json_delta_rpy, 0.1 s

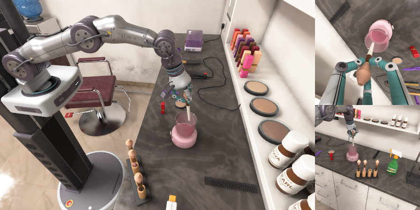R 648 35 244, 36 2 -93, -50 85 -18, 9, tips 0 -12 121, 9 5 121, -9 5 120. Camera 637 -450 654, -15 72 -67, 98 18 -3

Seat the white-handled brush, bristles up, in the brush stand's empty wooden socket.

{"arm": {"position": {"x": -6.8, "y": -10.2, "z": 15.5}, "rotation": {"roll": 0.0, "pitch": -0.3, "yaw": -0.6}, "grip": 0.09}}
